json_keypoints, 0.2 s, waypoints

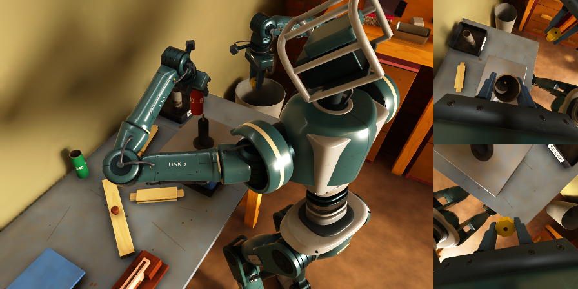R 363 -49 297, 0 1 -100, 97 -24 0, 37. L 388 169 340, 29 -50 -82, -87 -48 -1, 41. Base. Camera -364 644 991, 57 -42 -71, -58 -82 2
{"right": {"points": [363.2, -49.8, 417.2, 336.0, -42.2, 297.2, 390.9, -55.8, 297.2]}, "left": {"points": [353.5, 228.7, 437.8, 361.3, 154.3, 339.3, 414.4, 183.6, 340.0]}, "base": [0.0, 0.0, 0.000]}

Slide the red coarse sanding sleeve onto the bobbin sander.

{"right": {"points": [363.1, -49.6, 417.3, 353.1, -46.2, 297.3, 373.6, -51.3, 297.3]}, "left": {"points": [354.1, 211.5, 416.2, 358.2, 135.9, 318.5, 411.7, 161.9, 318.6]}}
